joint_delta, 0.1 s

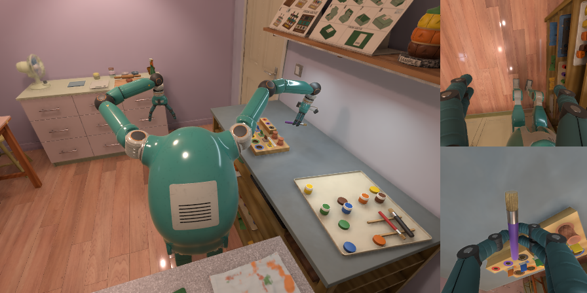R joints 144 61 112 63 60 93 -59, 391 -658 116, 11 21 -97, -89 46 0, 10, tips 0 -14 145, 12 13 147, -12 14 146. L joints 126 68 -71 102 -71 100 -26, 494 164 149, 0 0 -100, 0 -100 0, 126, tips 0 75 145, 12 -74 147, -12 -74 147. Torso joints 361. Base. Camera -795 -7 796, 82 -12 -56, -14 -99 1

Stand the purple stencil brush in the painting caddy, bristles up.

R499502501498501500500490t500507497i500494498m500494498 L501498499499500501501500 B502501508
